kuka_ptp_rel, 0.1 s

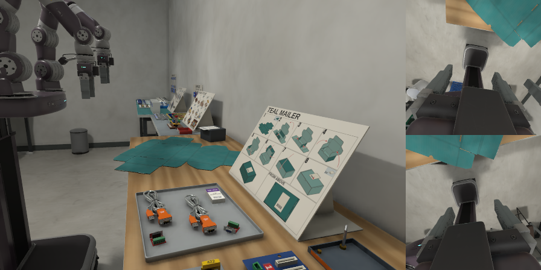R joints -5 -6 16 130 0 40 5, 303 -165 284, 0 0 -100, 0 -100 0, 94. L joints -21 -1 12 115 0 54 21, 337 84 337, 0 0 -100, 0 -100 0, 94. Torso joints 780. Base. Camera 509 -1236 355, 25 94 -22, 97 -25 3

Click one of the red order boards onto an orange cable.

R: PTP_REL {A1 -0.21, A2 -0.12, A3 -0.02, A4 0.09, A5 -0.06, A6 0.02, A7 0.25}
L: PTP_REL {A1 0.11, A2 -0.17, A3 0.01, A4 0.17, A5 0.03, A6 -0.05, A7 -0.13}
SET_base({forward 9.9, left -10.5, turn_left -0.45})
